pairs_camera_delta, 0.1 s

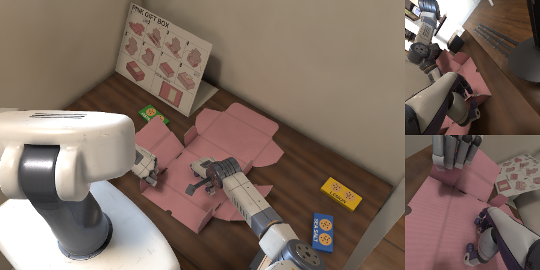R -1 157 1280, 2 61 79, -53 -67 52, 30, tips 14 16 107, 16 78 108, 6 44 74, -10 40 66, -21 39 59. L -176 137 1232, 12 49 86, -79 -47 38, 7, tips 17 -31 106, 18 -63 108, 6 -43 74, -10 -40 66, -22 -39 60. Base. Camera 1866, -1 -61 -79

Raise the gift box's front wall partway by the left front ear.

R: position x=-2 y=+15 z=+14 rotation rx=-0.4 ry=-0.4 rz=+0.4 grip=-1 thumb thumb_x=+6 thumb_y=+2 thumb_z=+4 index index_x=-1 index_y=+2 index_z=+1 middle middle_x=+0 middle_y=-1 middle_z=+0 ring ring_x=+0 ring_y=+0 ring_z=+0 little little_x=+0 little_y=+0 little_z=+0 | L: position x=+1 y=+0 z=+3 rotation rx=-0.1 ry=+0.0 rz=+0.0 grip=-1 thumb thumb_x=+0 thumb_y=+0 thumb_z=+0 index index_x=+0 index_y=+1 index_z=+0 middle middle_x=+0 middle_y=+0 middle_z=+0 ring ring_x=+0 ring_y=+0 ring_z=+0 little little_x=+0 little_y=+0 little_z=+0 | base forward=+0 left=+0 turn_left=+0.0
